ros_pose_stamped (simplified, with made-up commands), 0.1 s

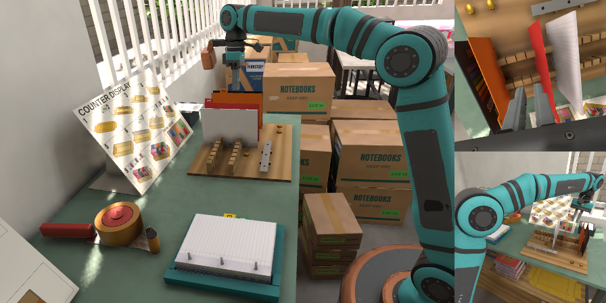R 556 -564 1026, 5 15 -99, 29 95 16, 13. Base. Camera 669 472 1369, -5 -86 -51, -99 9 -5
pose: {position: {x: 0.5564, y: -0.5641, z: 1.0263}, orientation: {x: 0.146, y: 0.986, z: 0.077, w: 0.012}}
gripper: {position: 0.0127}
base: {forward: 0.0000, left: 0.0000, turn_left: 0.000}

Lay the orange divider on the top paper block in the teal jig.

pose: {position: {x: 0.5500, y: -0.6181, z: 1.0105}, orientation: {x: 0.146, y: 0.989, z: 0.021, w: 0.003}}
base: {forward: 0.0000, left: 0.0001, turn_left: 0.000}
